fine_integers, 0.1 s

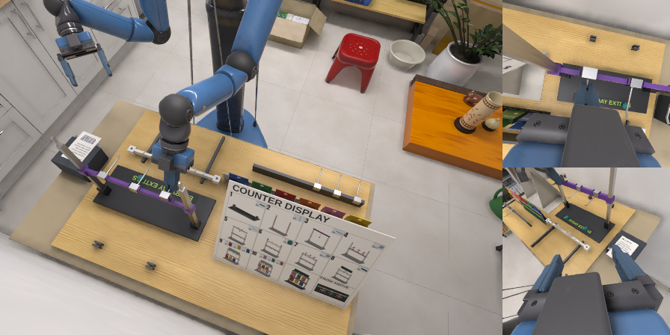R 416 -313 1112, 66 50 -56, 61 -79 0, 94. L 702 23 1059, 48 -7 -88, -16 -99 -1, 3. Base. Camera 985 257 1763, -48 -4 -88, -18 98 5
41629,-31304,111215,-24014,-8184,-12742,9399,70196,2350,105898,29983,-2477,7730,267,0,0,0

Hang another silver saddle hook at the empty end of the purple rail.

41609,-31297,111225,-24016,-8184,-12741,9399,70216,2338,105663,30020,-2497,7747,0,-3,-9,-3
